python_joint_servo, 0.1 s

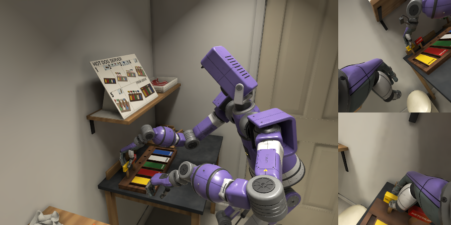R joints 66 12 -21 84 11 -77 46, 665 -133 114, 13 27 -95, 93 -36 3, 9, tips 15 33 124, 21 57 126, 4 57 125, -13 55 121. L joints 102 66 -95 124 36 -37 53, 504 147 142, 22 -13 -97, -84 48 -26, 25, tips 15 -27 124, 21 -67 125, 4 -67 126, -13 -67 122. Torso joints 425. Base. Camera 523 907 792, -9 -94 -34, -99 11 -2
right.servo_j([1.147, 0.211, -0.365, 1.461, 0.185, -1.345, 0.808])
right.gripper.move(0.009)
right.move_thumb(0.015, 0.033, 0.124)
right.move_index(0.021, 0.057, 0.126)
right.move_middle(0.004, 0.057, 0.125)
right.move_ring(-0.013, 0.055, 0.121)
left.servo_j([1.784, 1.145, -1.653, 2.158, 0.620, -0.653, 0.920])
left.gripper.move(0.025)
left.move_thumb(0.015, -0.027, 0.124)
left.move_index(0.021, -0.067, 0.125)
left.move_middle(0.004, -0.067, 0.126)
left.move_ring(-0.013, -0.067, 0.122)
torso.move(0.425)
base.move(0.000, 0.000, 0.000)

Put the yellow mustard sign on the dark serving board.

right.servo_j([1.148, 0.210, -0.366, 1.460, 0.184, -1.345, 0.808])
right.gripper.move(0.000)
right.move_thumb(0.016, 0.042, 0.122)
right.move_index(0.021, 0.050, 0.124)
right.move_middle(0.004, 0.055, 0.125)
right.move_ring(-0.013, 0.054, 0.121)
left.move_index(0.021, -0.066, 0.125)
left.move_middle(0.004, -0.066, 0.125)
